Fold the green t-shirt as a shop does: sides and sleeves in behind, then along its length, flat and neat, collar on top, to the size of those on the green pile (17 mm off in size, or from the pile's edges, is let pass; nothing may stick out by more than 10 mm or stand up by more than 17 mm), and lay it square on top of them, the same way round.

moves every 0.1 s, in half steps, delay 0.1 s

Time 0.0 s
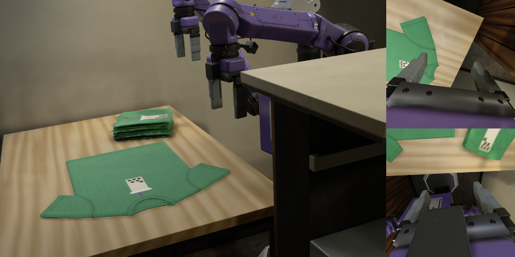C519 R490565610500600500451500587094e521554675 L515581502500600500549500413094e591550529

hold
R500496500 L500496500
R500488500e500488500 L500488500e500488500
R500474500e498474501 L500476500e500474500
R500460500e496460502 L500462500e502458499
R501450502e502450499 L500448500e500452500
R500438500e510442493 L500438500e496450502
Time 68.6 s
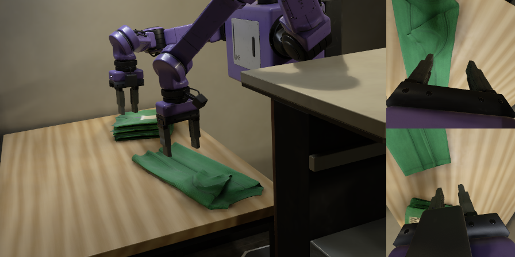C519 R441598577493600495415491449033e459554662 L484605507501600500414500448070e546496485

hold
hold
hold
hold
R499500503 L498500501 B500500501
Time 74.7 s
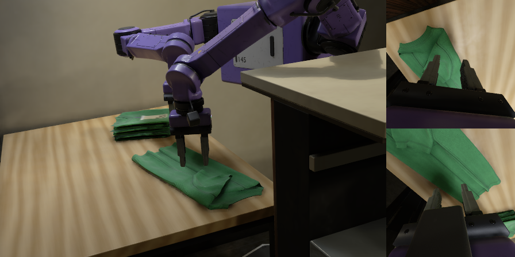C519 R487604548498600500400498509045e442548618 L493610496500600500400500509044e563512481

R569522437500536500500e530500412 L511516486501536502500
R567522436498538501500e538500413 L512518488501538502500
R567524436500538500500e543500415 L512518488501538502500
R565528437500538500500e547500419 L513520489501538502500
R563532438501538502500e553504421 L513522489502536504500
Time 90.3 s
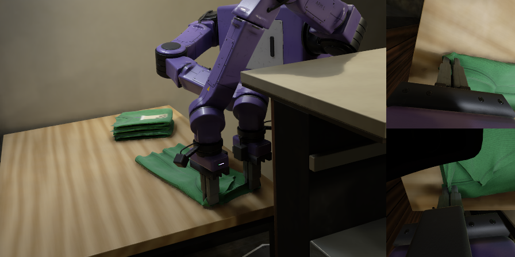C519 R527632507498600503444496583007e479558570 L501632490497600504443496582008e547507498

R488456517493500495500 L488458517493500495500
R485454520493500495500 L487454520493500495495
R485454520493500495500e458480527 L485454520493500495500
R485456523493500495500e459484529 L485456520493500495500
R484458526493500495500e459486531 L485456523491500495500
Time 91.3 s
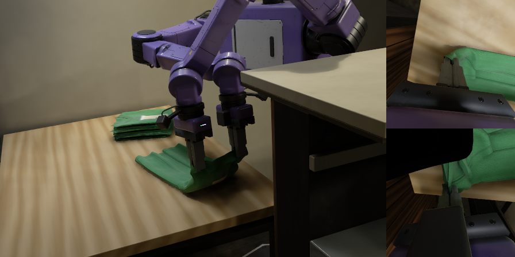C519 R521613516506599491444511582007e461548582 L494613499505600492444510582005e545495516

R483472524496500495500e472498534 L484472526494500496500
R487480520 L487480520494500496500e498496514
R490486516498500496500 L489486514e501498502
L495492507
hold
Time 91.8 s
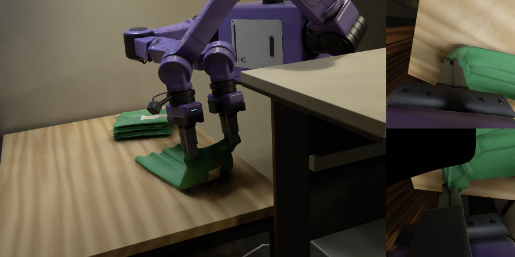C519 R517607522509599487444516582007e455547589 L491607505509599487444515581005e545494521

hold
hold
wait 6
R497494504 L495494504499500498500
R494488510497500499500 L494488510
R490480516 L488480517496500497500e501496506
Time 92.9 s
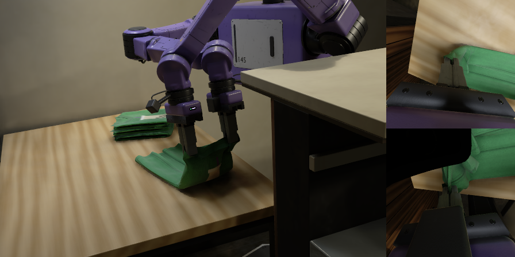C519 R517606522509599487444516582007e454546590 L490606505509599487444516581005e545494521

R487476524496500497500 L486474522495500498500e504496503
R482470531496500495500 L481470529494500496500e500498509
R478468537493500495500 L479468535494500496500e497500512
R475466539493500495500 L475468539493500495500e494502510
R472470543494500496500 L473470540493500495500e492506506
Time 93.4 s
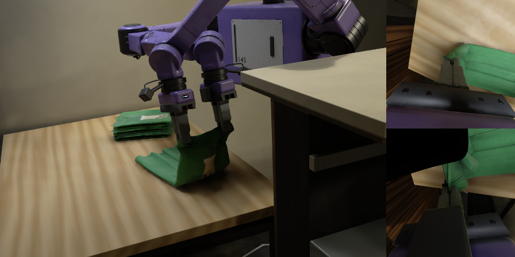C519 R513600528512598483445521581007e449544598 L486600511511598483444520581005e545493523

R472474543494500496500 L474474542493500495500e487512504
R473478544493500495500 L474478542493500495500e483516506
R474482546493500495500 L474480542493500495500e481518507
R474484546493500495500 L472482543490500494500e477522507
R475488544493500495500 L474488542e476524505
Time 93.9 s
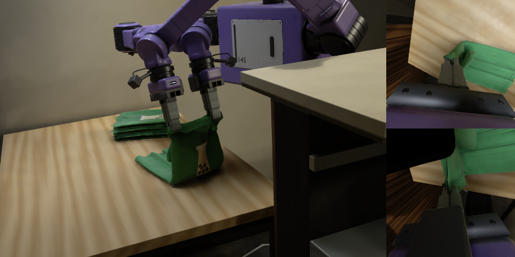C519 R507595538516596477446528579006e443544613 L480595521516596478445527579005e542495524

R477490536 L477490536493500495500e479524502
R483494528496500497500 L484494526e482520500
R487496520 L489496519496500497500e487516500
R495498512499500498500 L494498510e491510500
R498500505
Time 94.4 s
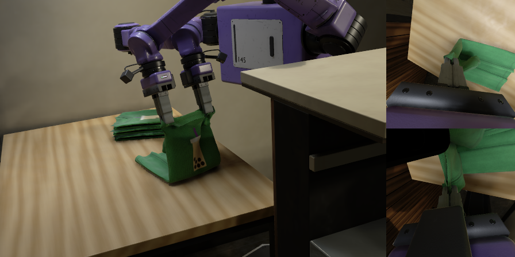C519 R502593545518595473447532578006e441545626 L476593527519595474446532578005e538500524

L498500501
hold
hold
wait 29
R504502494 L504498498
R507504488501500502500 L505498496501500502500e506498484
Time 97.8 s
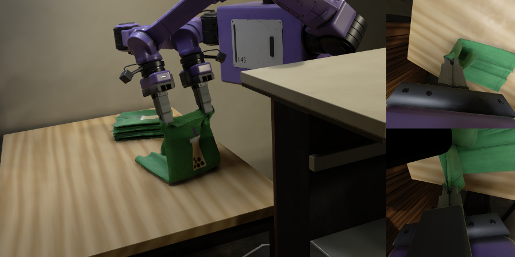C519 R502593546519595473447533578006e441545627 L476593528519595474446532578005e537501524

R512508479504500503500 L507496492504500503500e511496477
R517510472506500504500 L510496488504500505500e515492472
R523514464506500504500 L516496483506500504500e520488472
R526518458507500505500 L517496480507500505500
R528522457507500505500 L521498479509500505500
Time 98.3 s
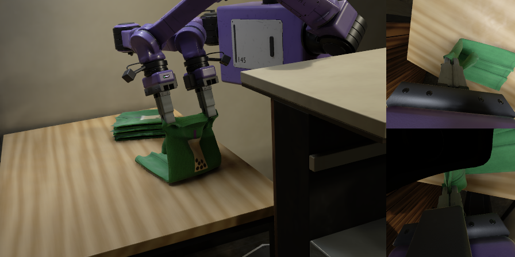C519 R505595541517596476446529579006e442545618 L477592526516596476446529579005e540499520

R528524457510500506500e523502424 L522500476510500506500
R528526457510500506500 L522504472510500506500
R528528457510500506500 L523508469510500506500
R526530458510500506500 L524514466510500506500
R525530461510500506500 L525518465511500508500
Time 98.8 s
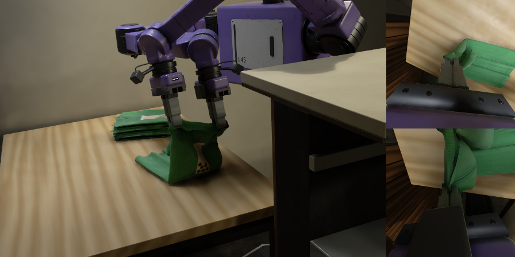C519 R511601531512598483445521581007e447544602 L482593520512598483445521581005e546496512

R524530466508498507500 L524520466511500508500
R520526472507500505500e527506456 L521518470510500506500
R516520479504500505500e523508464 L517516476506500504500
R511514486504500503500e520510477 L512512483504500503500
R505508493
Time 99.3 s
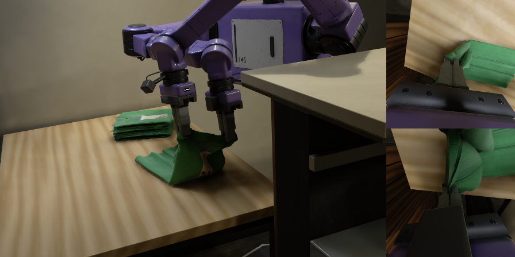C519 R516607524507599490444512582006e454545590 L487597513507599491444511582005e552497503

hold
L500500500
hold
hold
hold
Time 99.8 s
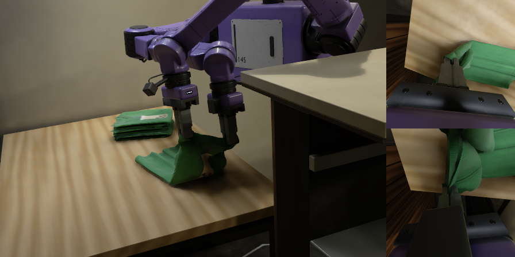C519 R516608523506599491444511582006e455545588 L488598512506599491444511582005e553497501

hold
Le497492512
Le494478538
Le488468562
Le487468573
Le487472573
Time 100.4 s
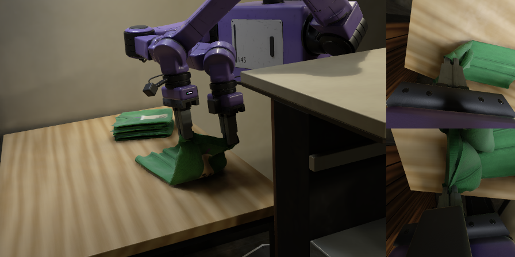C519 R516608523506599491444511582006e455545588 L488598512506599491444511582005e552494507

hold
R502500499 Le497492526
hold
hold
hold
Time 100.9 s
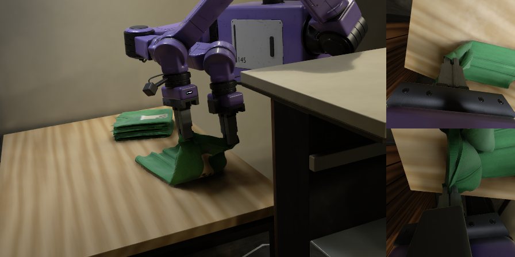C519 R516608523506599491444511582006e455545588 L488598512506599491444511582005e550490517

hold
L500500500
R502502499 L501502497
R505506496503500501500 L504506494503500501500
R507508492 L507512488
R508510489503500501500 L510518484
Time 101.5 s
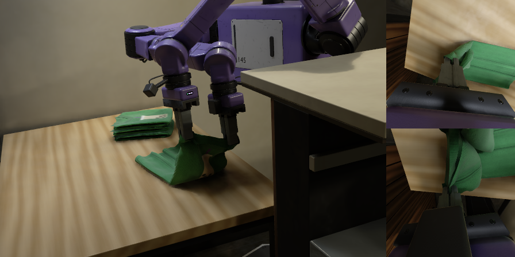C519 R517608522506599491444511582006e456545588 L488599511506599492444510582005e550491516

R511514486503500501500 L512524479504500503500
R512516483504500503500 L513528476
R514518482504500503500 L514530473504500503500
R515516480504500503500 L515530472504500503500
R514518482504500503500 L515530471
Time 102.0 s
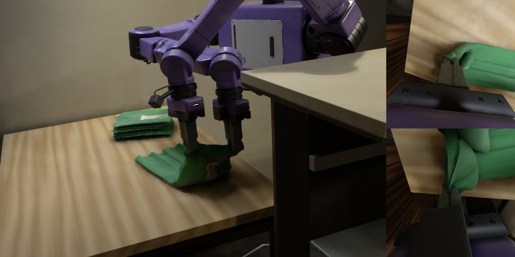C519 R519612519504600494444507582006e460546583 L491605506505600494444507582005e550493512

R514516482e523512478 L514530473504500503500
R513516485503500501500e520512481 L513526476504500503500
R509512487503500501500e517514485 L511522481
R506510490 L508516485
R505508493501500502500 L505512488501500502500
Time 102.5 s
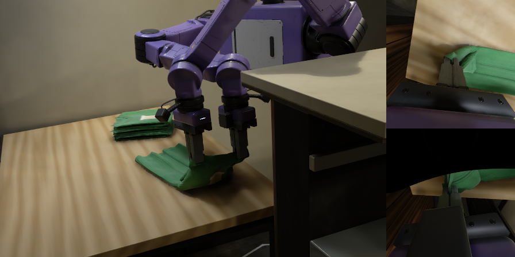C519 R522615515503600497444504583006e464548579 L494611501503600497444504583005e551495506

L504506494
hold
hold
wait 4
R501502497 L501504497
R503504496 L504508494
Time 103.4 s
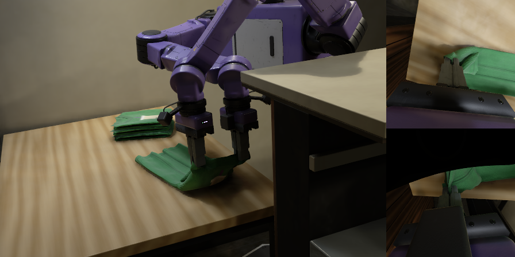C519 R522616514502600497444504583006e466549578 L495612499502600497444504582005e551496505

R505508493 L506514490501500502500
R506512490501500502500 L509518487
R509518487 L510522484503500501500
R511520486503500501500 L511526481503500501500
R510524484503500501500 L512530479
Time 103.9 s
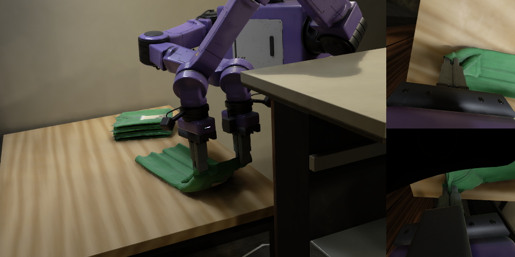C519 R523618512502600497444503583006e468550576 L496615497502600498444503583005e551497503

R512524483 L513532480502500504500
R512524483501500502500 L513532480
R513524485501500502500e522520487 L513532480504500503500
R511526486504500503500 L511532481
R511528486 L511532481504500503500
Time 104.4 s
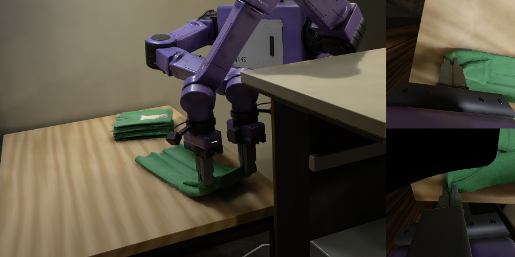C519 R526623509501600499444501583006e473553573 L499622493500600499444501583005e551501498

R510528484504500503500 L511534481504500503500
R511528486504500503500 L512534483504500505500
R512526488504500503500 L509530487504500505500
R508522489504500503500 L508524489504500503500
R505518493 L505518491504500503500
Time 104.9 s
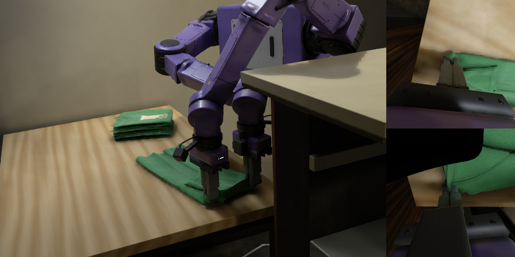C519 R528630505499600503444497583006e479556569 L501630489498600503444497583005e551507493

R505512496501498502500 L504514494
R504506498501500502500 L503510496
R502502499
hold
hold
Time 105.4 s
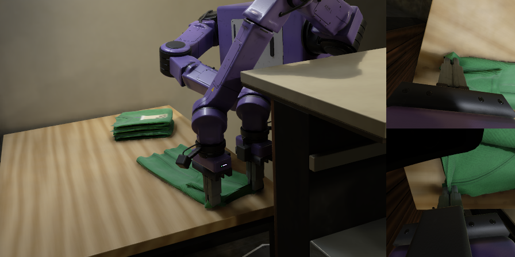C519 R529632504497600504444495583007e483557568 L502632488497600505444494582005e552509490

R501500497500500500508e501508502 L501502497500500500514
R503500496500500500520 L503502496500500500521
R504500494 L504502494
R505500493500500500512 L504500494500500500512
R506498495 L504498494
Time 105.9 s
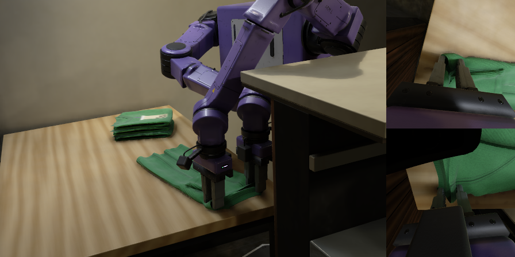C519 R530632504497600504444495583038e483558568 L502633487497600505444494582037e552509490

R505496496 L505494496
R503486496 L503484496499500498500
R501474497499500498500 L502474499
R500460500 L500460500
R495452504497500499500e480476505 L498452501497500499500e513466518
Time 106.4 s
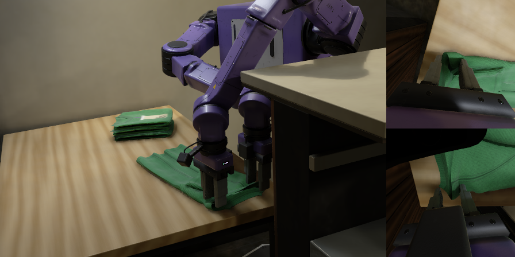C519 R531629503498600504444495583039e484557567 L503630486497600504444495582038e554508490

R492448511497500499500e470476512 L495450503
R485448519496500497500 L490456507496500497500
R470454535 L484462517
R457458548496500497500e431472540 L474468524496500497500
R444466563e423474551 L468474531
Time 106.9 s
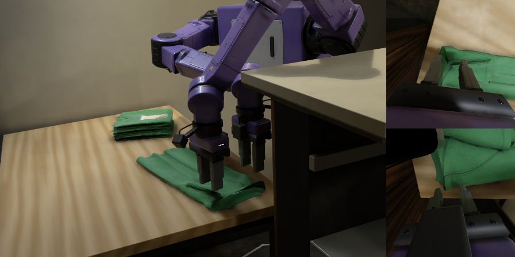C519 R527618507499600501444498583039e477551570 L501620487498600502444497583038e556501494

R438474570e421482561 L466482535496500497500
R438484570499500498500e430488561 L467488534
R441492567e437494562 L470494530
R444498563e445492560 L476498527
R445502560e448496563 L477500527
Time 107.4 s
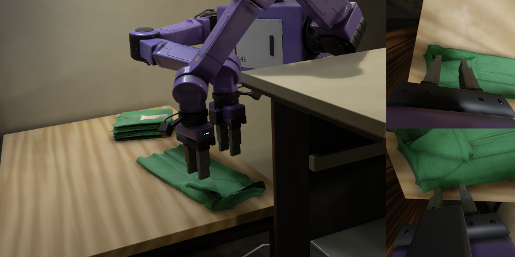C519 R514613522500600499444501583039e460547583 L494616494500600500443500582038e551499500

R447502559e455496562 L476498525500500500500
R445502560e456498566 L476500525
R445502560e460500568 L476500525
R445504560e464502569 L478502524
R445504560e468500571 L479500521
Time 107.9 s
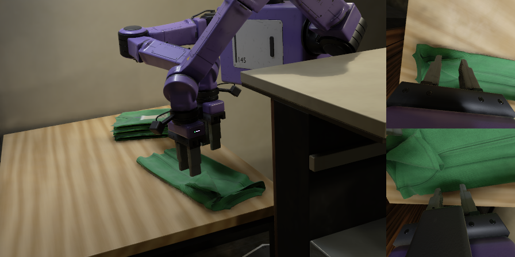C519 R502614535501600499444501583039e449546598 L489616500500600500443500582038e548501503

R446506562e469500578 L480502523
R443506561e474504579 L479500521
R443508561e478508582 L480502523
R441510562 L481502520
R443512561 L483504520
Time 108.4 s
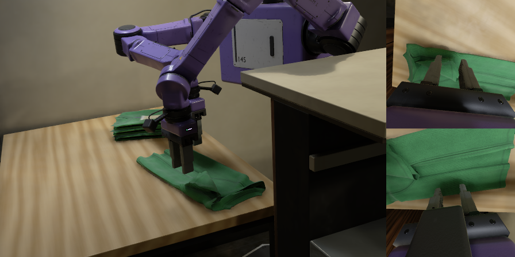C519 R489615549501600499444501583039e442547616 L484617505500600500443500582038e544502506

R449512556 L486504518
R458510547e497508566 L489502514
R467508536 L492502511
R475506526 L495502507
R485504514
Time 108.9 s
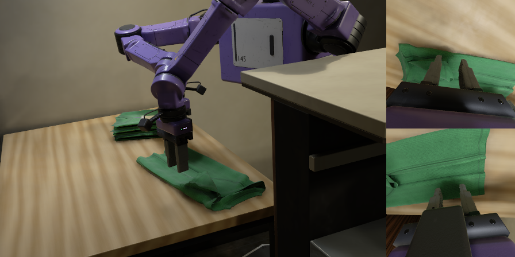C519 R479617560501600499444501583039e441548633 L481617509500600500443500582038e541503508

L498500501
hold
hold
R502504499 L502502495500500500495
R504510498 L501506488500500500490
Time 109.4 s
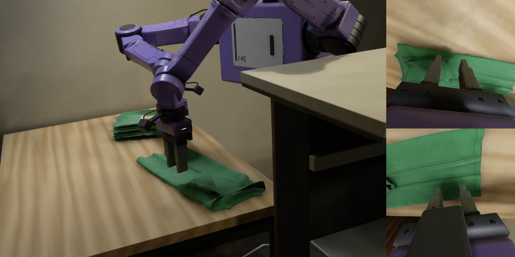C519 R477618561500600500444501583039e441548635 L481617509500600500443500582038e541504508

R506520499 L501510479
R505528497 L500516473500500500494
R505536497 L500522469
R505540497 L503528470
R506544499e502528495 L502532477
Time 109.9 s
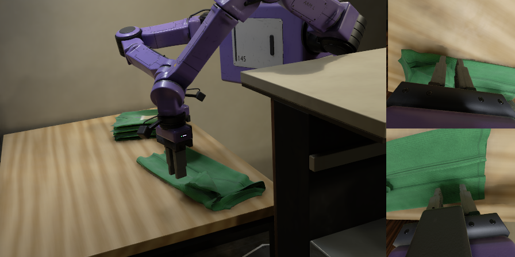C519 R478623561500600500444500583039e441550634 L481621504500600500444500583022e541506506

R504544500 L504536485
R502540499 L503536492
R500532500 L503532496
R500526500 L502526499
R500518500 L500520500
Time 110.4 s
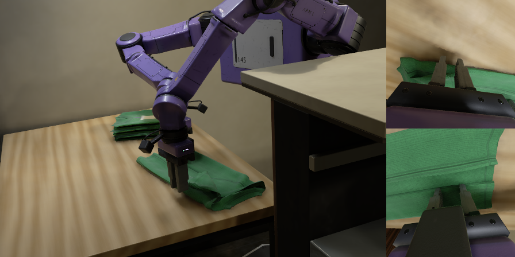C519 R479632560500600500444500583039e441555632 L482628501500600501443500582022e539511503

R500510500 L504510503
L509504505
L516500510
L520500513
L527500518
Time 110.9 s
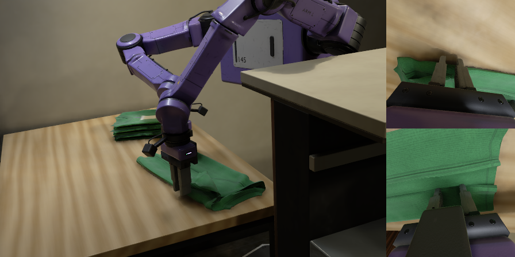C519 R479634560500600500444500583039e441556632 L484630502500600500443500582022e538512503

L532500520
L536500520
L536500520
L537500522
L536500520
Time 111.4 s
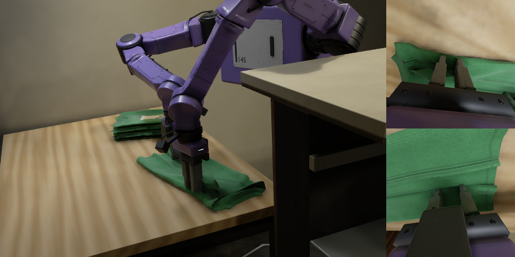C519 R479634560500600500444500583039e441556632 L491630506500600500443500582022e540508505

L536500520
L537500517
L539500516
L540500514
L540502514
